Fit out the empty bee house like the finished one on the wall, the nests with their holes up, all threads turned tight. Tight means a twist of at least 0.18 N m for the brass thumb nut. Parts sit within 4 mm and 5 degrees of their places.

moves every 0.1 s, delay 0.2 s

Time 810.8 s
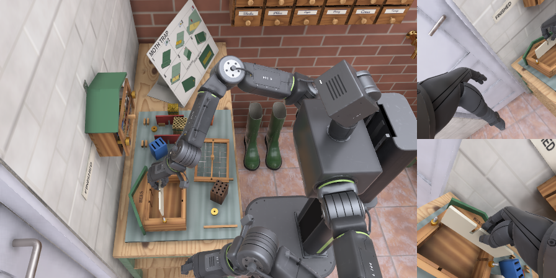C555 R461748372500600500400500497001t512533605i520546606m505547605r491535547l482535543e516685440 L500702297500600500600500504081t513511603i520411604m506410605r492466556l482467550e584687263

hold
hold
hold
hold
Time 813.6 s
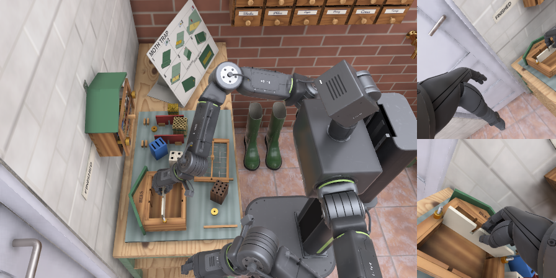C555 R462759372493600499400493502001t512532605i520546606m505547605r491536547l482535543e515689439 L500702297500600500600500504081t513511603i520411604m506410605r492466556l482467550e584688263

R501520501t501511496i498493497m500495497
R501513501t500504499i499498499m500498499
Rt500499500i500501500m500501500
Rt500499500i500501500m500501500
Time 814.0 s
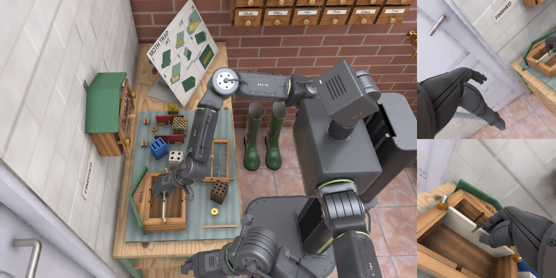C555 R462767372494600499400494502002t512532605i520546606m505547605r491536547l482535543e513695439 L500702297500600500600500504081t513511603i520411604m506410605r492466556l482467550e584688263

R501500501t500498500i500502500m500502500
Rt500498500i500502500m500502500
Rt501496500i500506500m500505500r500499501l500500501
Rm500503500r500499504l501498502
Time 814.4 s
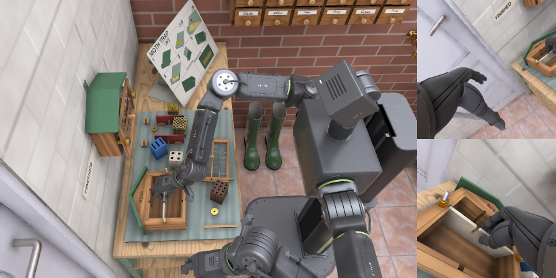C555 R462768372493600498400493502007t511529605i520548606m505549605r491536547l482535543e513696439 L500702297500600500600500504081t513511603i520411604m506410605r492466556l482467550e584688263

Rr500499503l500498504
Ri500501499r500499506l500499503
R501492502r500499504
R501478504r500500504l501500501
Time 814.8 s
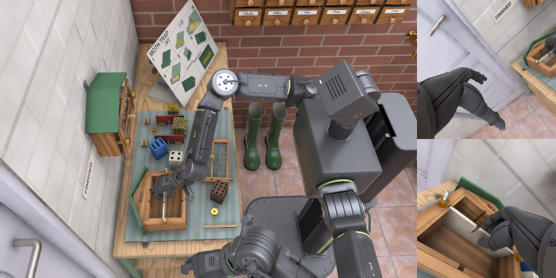C555 R462768372493600498400493502014t512526605i520553606m505552605r491534552l482533546e513696439 L500702297500600500600500504081t513511603i520411604m506410605r492466556l482467550e584688263

R502465512500497500500r500500502l501500501
R502457523500491499500l500500501e508472532
R503461533500482499500l500500501 L502499502
R503472541501472499500l500500501
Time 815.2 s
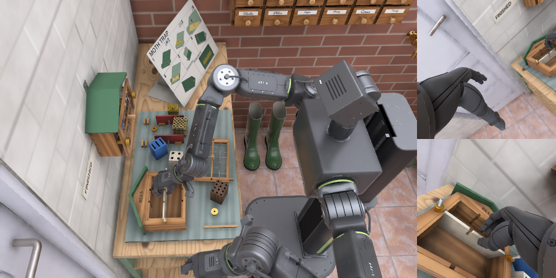C555 R463759375494600498400494499014t512526605i520553605m505552605r492534555l482533548e514691444 L500702296500600500600500504081t513511603i520411604m506410605r492466556l482467550e584688263

R503484546501465499500l500500501
R503492548501461499500l500500501
R503497549501460499500e519505558
R503498549501460499500l501500501e520510553
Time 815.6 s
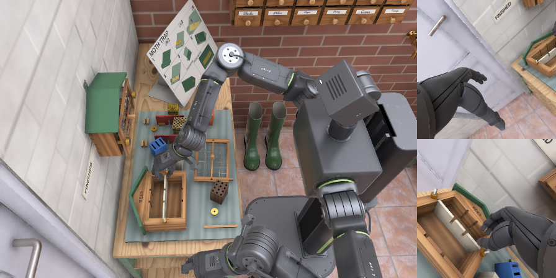C555 R463752389496600498407495464014t512526605i520553605m505552605r492534556l482533549e519687464 L500702297500600500600500504081t513511603i520411604m506410605r492466556l482467550e584688263

R503499549501460500500
R502499549501460500500
R502500549501460500500
R502501550501459499500
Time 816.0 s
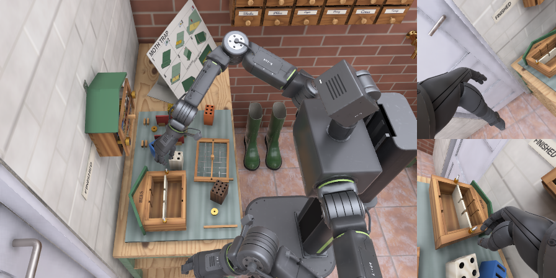C555 R464752403498600498428497431014t512526605i520553605m505552605r492534556l482533550e524690477 L500702297500600500600500504081t513511603i520411604m506410605r492466556l482467550e584688263

R503502549501459499500
R503504549501459499500
R504508549501462499500e501519504
R504513550501467499500
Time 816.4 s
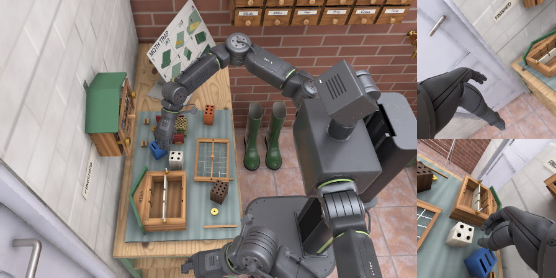C555 R465752419499600499465499406014t512526605i520553605m505552605r492534556l482533550e528701488 L500702297500600500600500504081t513511603i520411604m506410605r492466556l482467550e584688263

R504518546501475499500
R503524536
R503523524
R502516513501498500500
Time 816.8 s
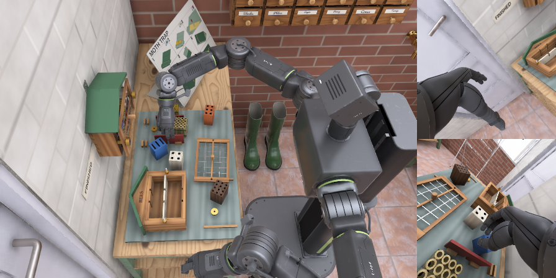C555 R466757435500600499500499400014t512526605i520553605m505552605r492534556l482533550e529707490 L500702297500600500600500504081t513511603i520411604m506410605r492466556l482467550e584688263

hold
hold
hold
R501499500
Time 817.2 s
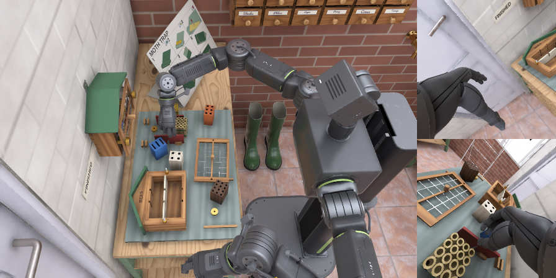C555 R466762439500600500503500400014t512526605i520553605m505552605r492534556l482533550e530710491 L500702297500600500600500504081t513511603i520411604m506410605r492466556l482467550e584688263

hold
hold
R501499499
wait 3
R501509500
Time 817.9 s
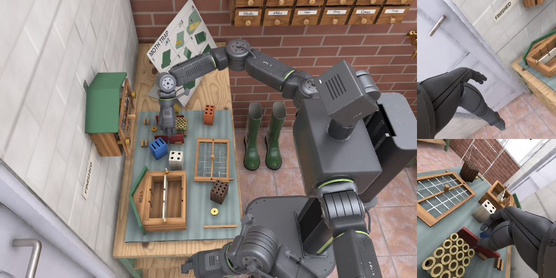C555 R466762439500600500503500400014t512526605i520553605m505552605r492534556l482533550e530710491 L500702297500600500600500504081t513511603i520411604m506410605r492466556l482467550e584688263

R501518500t500504499i500499500m500498500
R501524500t500507499i500497500m500496500
R501524500t500506500
R501517500t500504500i500496500m500496500
Rt500504500i500496500m500495500
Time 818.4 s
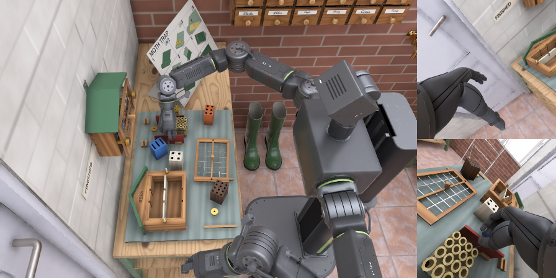C555 R466767439500600500503500400007t512531604i520551605m505550605r492534556l482533550e530713490 L500702297500600500600500504081t513511603i520411604m506410605r492466556l482467550e584688263

Rt500499500i500496500m500501500
Ri500496501m500501500
Rt501506498i499500500m500497499
Rt501512496i499498498m500494498r500500498l500500499
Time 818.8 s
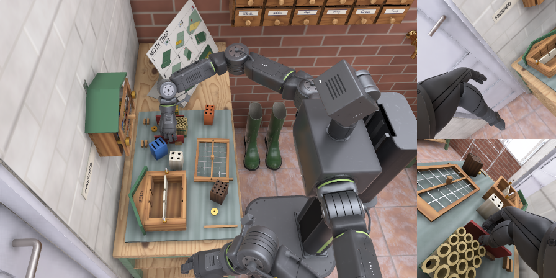C555 R466771438500600500503500400005t512531605i520547605m505548605r492534556l482533550e529714490 L500702297500600500600500504081t513511603i520411604m506410605r492466556l482467550e584688263

Rt502516495i498496497m499492497l500500498
Ri499494498r500500497
R501491500i499494498l501500498e499493499
R501477500m500492496r500500498l501500498
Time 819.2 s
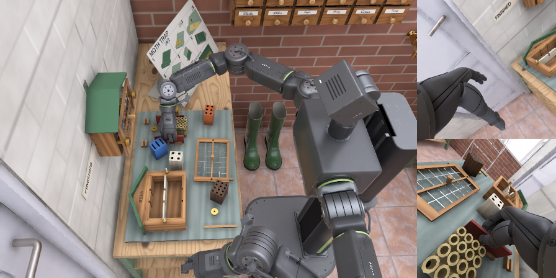C555 R466771438500600500503500400002t512534604i520548605m505548606r492534554l482533548e529714490 L500702297500600500600500504081t513511603i520411604m506410605r492466556l482467550e584688263

R501460498r500500498
R502445496r500500498l500500498
R502436491e500473498
R502432485t501513495r500500498l500500498e497470493
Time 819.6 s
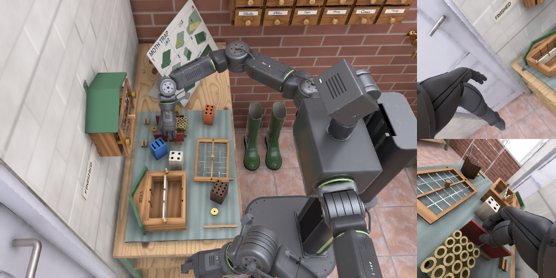C555 R466763438500600500503500400001t513534605i520548605m505547606r492534551l483533546e530709490 L500702297500600500600500504081t513511603i520411604m506410605r492466556l482467550e584688263

R502438474e493473487
R503448461e489477481
R503464448r500501498l500501499e486481475
R504480438499499500500e481488469
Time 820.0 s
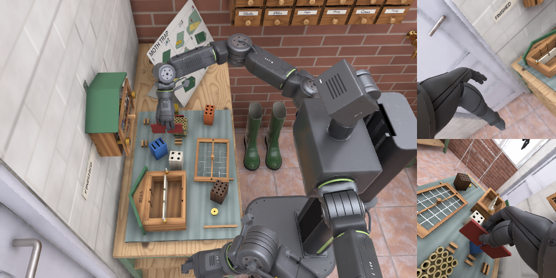C555 R466742432500600500503500400001t512534605i520548605m505547605r492533549l482533544e528700487 L500702297500600500600500504081t513511603i520411604m506410605r492466556l482467550e584688263

R504492432e480492465
R504497430e480496462
R504500429e480494457
R504501429
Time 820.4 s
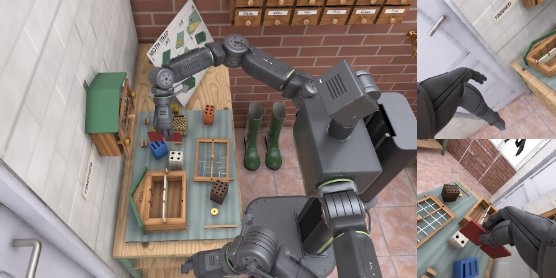C555 R467735415500600500504500400001t512534605i520548605m505547605r492534548l482534543e524697480 L500702297500600500600500504081t513511603i520411604m506410605r492466556l482467550e584688263

R504505429
R505510430
R504519434
R504529440e489514453
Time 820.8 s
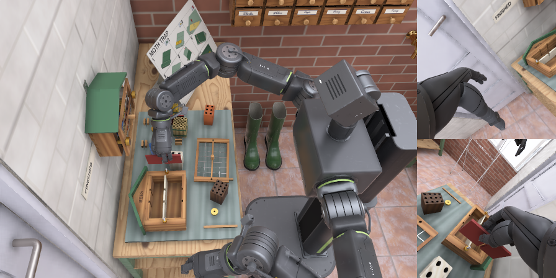C555 R467736388500600500504500400001t512534605i520548605m505547605r492534548l482534543e516696461 L500702297500600500600500504081t513511603i520411604m506410605r492466556l482467550e584688263

R503537453e492516461
R503539469
R502532484
R501519494
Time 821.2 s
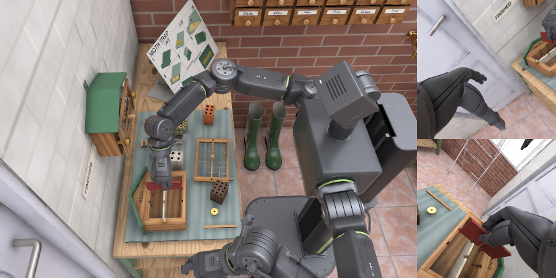C555 R468745369501600500504500400001t512534605i520548605m505547605r492534548l482534543e513700448 L500702297500600500600500504081t513511603i520411604m506410605r492466556l482467550e584688263

R501509499
hold
hold
hold
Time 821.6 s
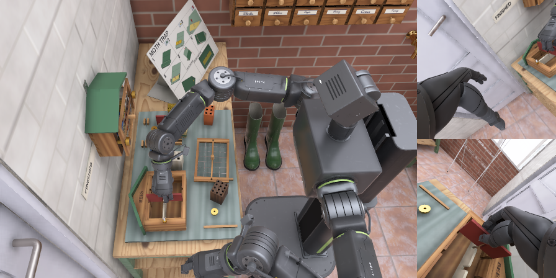C555 R468752366500600500504500400001t512534605i520548605m505547605r492534548l482534543e512703446 L500702297500600500600500504081t513511603i520411604m506410605r492466556l482467550e584688263

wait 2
R501499502
R501499503
hold
Rt500512495m499492496r500501499l500501499
hold
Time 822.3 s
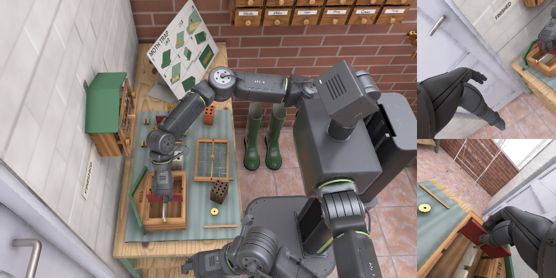C555 R468752366500600500504500400001t512534605i520548605m505547605r492534548l482534543e512703447 L500702297500600500600500504081t513511603i520411604m506410605r492466556l482467550e584688263

hold
R502499502498500501500
R502499503496499501500
R502499503495499502500
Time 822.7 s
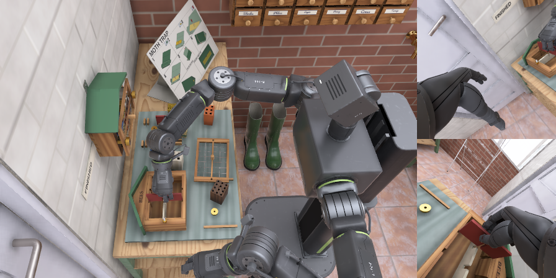C555 R468752367500600499504499400001t512533604i520547605m505547605r492535547l482535542e512703447 L500702297500600500600500504081t513511603i520411604m506410605r492466556l482467550e584688263

R502500503495499502500
R501501503
R501503502
R501507501
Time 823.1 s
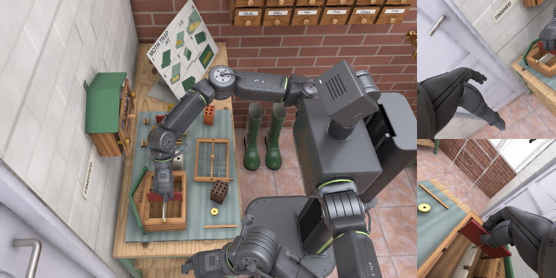C555 R469752367498600495505495400001t512533604i520547605m505547605r492535547l482535542e513705450 L500702297500600500600500504081t513511603i520411604m506410605r492466556l482467550e584688263

R501510501
R501508501
hold
hold
